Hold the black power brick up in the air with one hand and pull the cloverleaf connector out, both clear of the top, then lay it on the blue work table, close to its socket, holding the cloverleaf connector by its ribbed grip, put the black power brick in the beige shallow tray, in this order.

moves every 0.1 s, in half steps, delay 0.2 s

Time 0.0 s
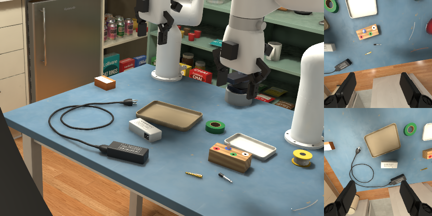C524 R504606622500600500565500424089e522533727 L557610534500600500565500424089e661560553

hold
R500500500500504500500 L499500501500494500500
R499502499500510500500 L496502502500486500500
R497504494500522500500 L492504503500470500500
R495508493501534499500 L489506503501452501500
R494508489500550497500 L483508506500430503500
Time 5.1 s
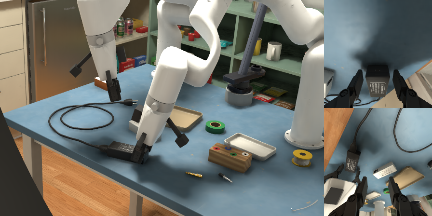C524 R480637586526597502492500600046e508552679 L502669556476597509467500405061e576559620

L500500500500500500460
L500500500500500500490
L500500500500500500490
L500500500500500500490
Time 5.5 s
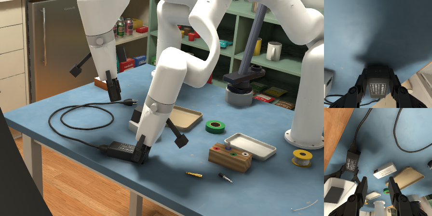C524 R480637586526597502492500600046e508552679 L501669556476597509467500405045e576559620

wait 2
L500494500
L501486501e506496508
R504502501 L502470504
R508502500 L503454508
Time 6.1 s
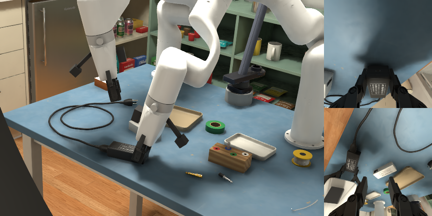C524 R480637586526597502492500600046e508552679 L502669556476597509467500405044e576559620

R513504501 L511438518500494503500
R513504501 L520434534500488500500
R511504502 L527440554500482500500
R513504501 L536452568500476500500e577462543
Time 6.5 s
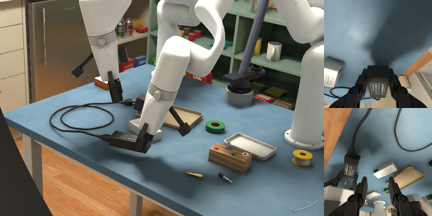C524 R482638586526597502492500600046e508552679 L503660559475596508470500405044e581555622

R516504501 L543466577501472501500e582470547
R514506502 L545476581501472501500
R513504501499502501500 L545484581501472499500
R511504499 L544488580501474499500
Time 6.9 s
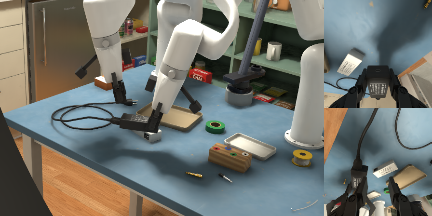C524 R484639586526597503492500600046e509551680 L510651572474596504486500401044e596547630

R511502499 L539494570500476500500
R509504502 L531496558500480500500
L522498539500486500500
R503500500 L513496525500492500500
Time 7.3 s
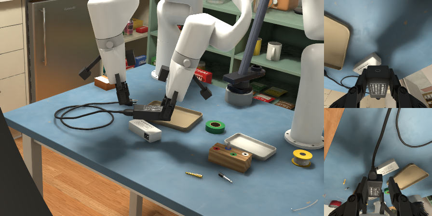C524 R487640586525597502492500600046e510550680 L518649587474597499503500400044e611546640

L506498511
hold
hold
hold
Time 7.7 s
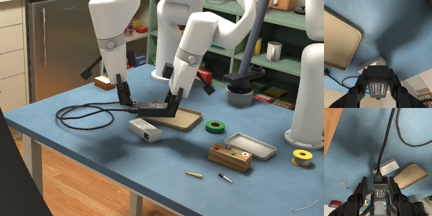C524 R487640586525597502492500600046e510550681 L521649591474597498508500400044e616548645

hold
R504508501501500499500
R509518502
R513530504500500497500 L500498500500500503500
R514534502
R513532501
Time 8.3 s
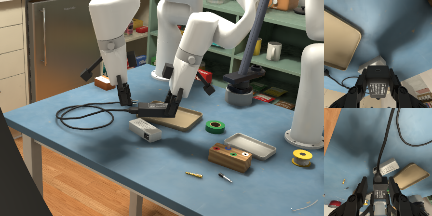C524 R488641587526597502492500600046e510550680 L521649591475597498508500400044e616548645

R510528501500498500460
R506520500500498500460
R503512500500500500460
hold
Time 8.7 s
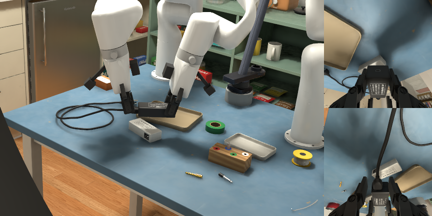C524 R490647587527596502492500600046e511551679 L521649591474596498508500400044e616547645

R501502501500500500460
R500500500
hold
hold
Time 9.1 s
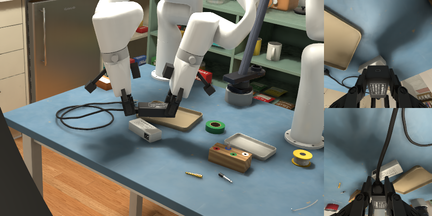C524 R491649587527596502492500600024e511551679 L521649591474596498508500400044e616547645

hold
hold
R494500500
R489500501
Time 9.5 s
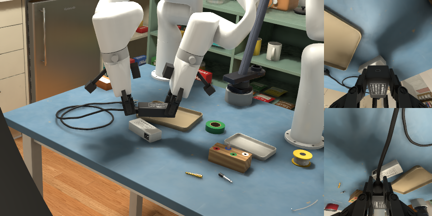C524 R491649587527596502492500600021e511551679 L521649591474596498508500400044e616547645

R479500500
R467500497e497508492
R456502498
R446502500
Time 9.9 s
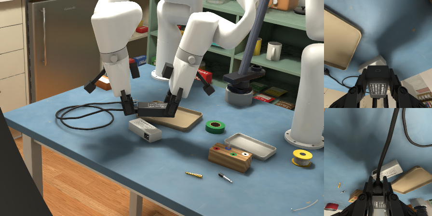C524 R490649587528596503491500600021e510552678 L520649591474596498508500400044e616547644

R438500500
R435498500
R464496498
R490500496
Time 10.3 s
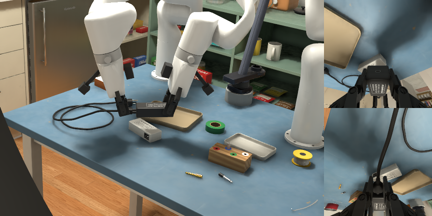C524 R484650587527596503491500600021e509554676 L520649591474596498508500400045e616547644

hold
R492498500
hold
hold
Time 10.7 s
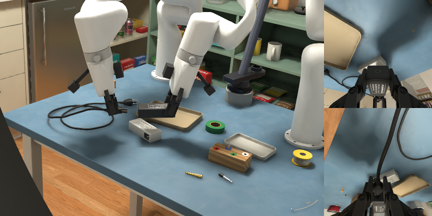C524 R478649586527596502492500600021e507555676 L521649591474596498508500400044e616547645

R500500500
R499504499
R499514499
R496532499500500503500
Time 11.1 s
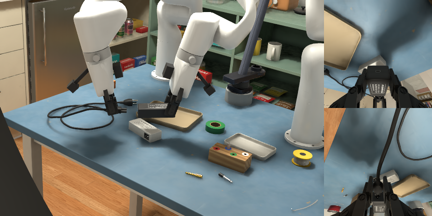C524 R478649586527596502492500600021e507555676 L521649591474596498508500400044e616547645

R496552499499500504500
R496566499500500506500
R497570500500500506500
R499560499497500506500
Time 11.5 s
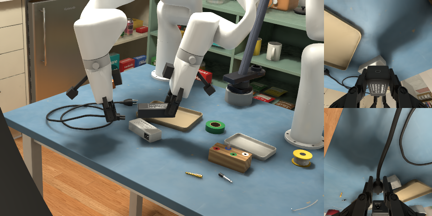C524 R478656586525597502492500600021e506557674 L521649591474596498508500400044e616547645

R500552500497502506500
R500536500
R499522499500500503500
R497512500500500503521
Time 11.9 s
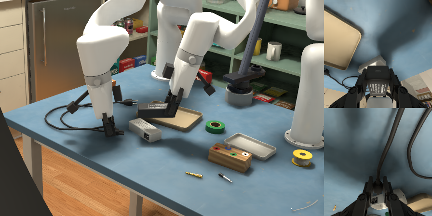C524 R477668586522598502492500600021e506560671 L521649591474596498508500400044e616547645

hold
R500502500500500500500
hold
hold
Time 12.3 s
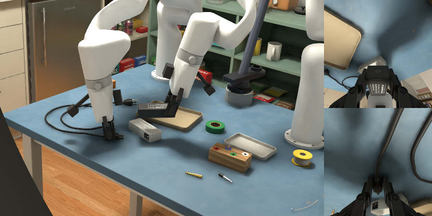C524 R477670586521598501492500600028e507561670 L521649591474596498508500400044e616547645

hold
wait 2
R497480500 L502498507500502500500
R494458500500500500540 L505498518500508500500
R486424498499500501540 L509498535500516500500
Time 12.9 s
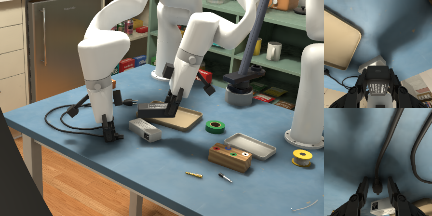C524 R477670586521598502492500600042e506562670 L521649591474596498508500400044e616547645

R480402498500500500540 L514498550500522500500
R470390497500500500540 L519498571500530500500
R463394496500500500540 L524504584500536500500
R469420499501500499534 L526516588500540500500
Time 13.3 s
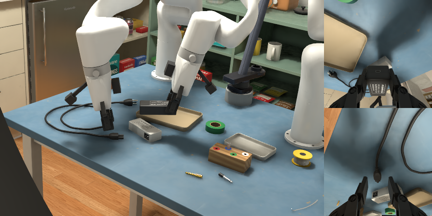C524 R475658586521598501492500600047e507557673 L522649597474597501499500400044e620547645

R477446498 L524526584500540500500
R487474499 L520542570500538500500
L515554552501534501500
L510558528501522501500
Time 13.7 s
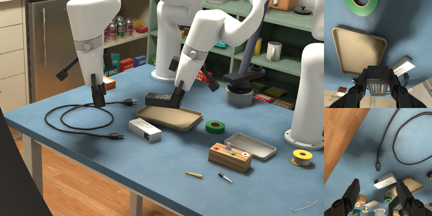C524 R469641585521598501492500600081e505555676 L527651613475597507474500404044e628546645

L504556514501512501500e454494482
L500546506e459502495
L500536500e468506503
L500522500e481508507
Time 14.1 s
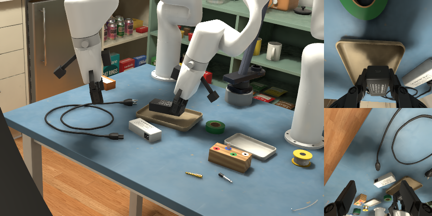C524 R468640585521598501492500600089e505555676 L529662621477597511457500409044e622544641

L499516499500500500519e487506505
hold
hold
hold
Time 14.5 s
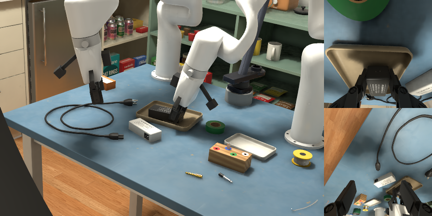C524 R468640585521598502492500600089e505555676 L529667621475596512457500410045e618545642

hold
hold
hold
hold
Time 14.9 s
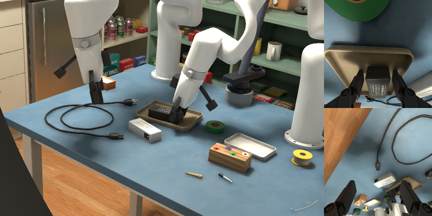C524 R468640585521598502492500600089e505555676 L529668621476596512457500410064e617546642

L501484499
L503464500500500500525
L504434498e556480477
L506414500e576490493
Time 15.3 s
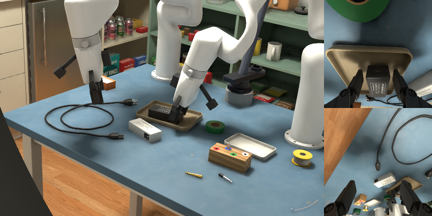C524 R469640585521598502492500600089e504555676 L529666621476596512457500410064e618545642

L506402497
L506404497
L503422497
L501448499
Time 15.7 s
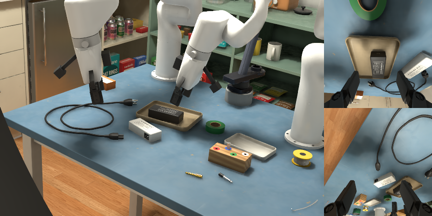C524 R468640585521598502492500600089e505556676 L530650620476596511457500410082e631543640

L501474499
hold
L500498500
hold
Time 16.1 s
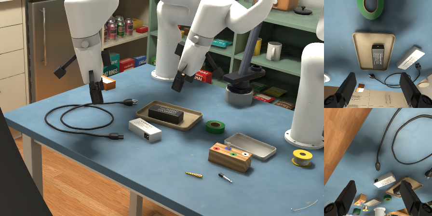C524 R469640585521598502492500600089e505556676 L531641620476596511457500410089e639546644

hold
hold
hold
hold
